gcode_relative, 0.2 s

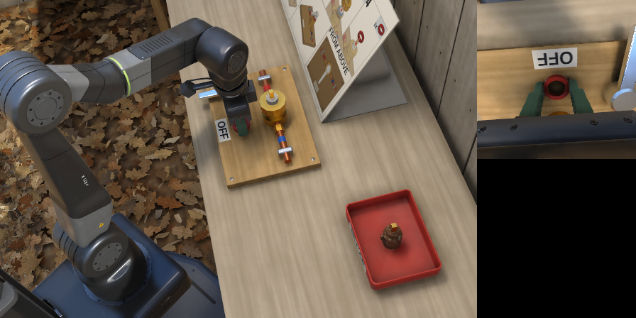R 455 -72 32, 0 0 -100, 56 83 0, 37. Base. Camera 3 -698 1090, 30 45 -84, 68 -72 -14

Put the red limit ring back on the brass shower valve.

G91 G1 X0.0 Y0.3 Z7.2 A0.0 B0.0 C0.0 S0.2
